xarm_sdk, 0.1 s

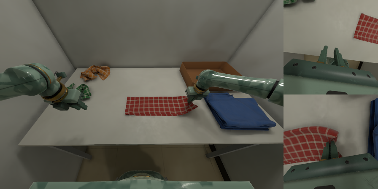R 535 -323 53, 10 1 -100, 1 -100 -1, 3. L 397 281 183, 20 -9 -98, -2 -100 9, 22. Base. Head 0 49. Camera 151 0 554, 66 0 -75, 0 -100 0
right.set_servo_cartesian([534.6, -322.5, 53.0, -179.7, -5.5, 0.6])
right.set_gripper_position(21)
left.set_servo_cartesian([397.4, 281.4, 183.0, 175.0, -11.7, 0.1])
left.set_gripper_position(170)
base.move(0.0, 0.0, 0.0)
head.move(-0.1, 48.7)

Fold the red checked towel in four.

right.set_servo_cartesian([534.3, -318.5, 55.8, -179.7, -5.5, 0.7])
right.set_gripper_position(14)
left.set_servo_cartesian([397.4, 281.2, 183.4, 175.0, -11.7, 0.1])
base.move(0.0, -0.1, 0.0)
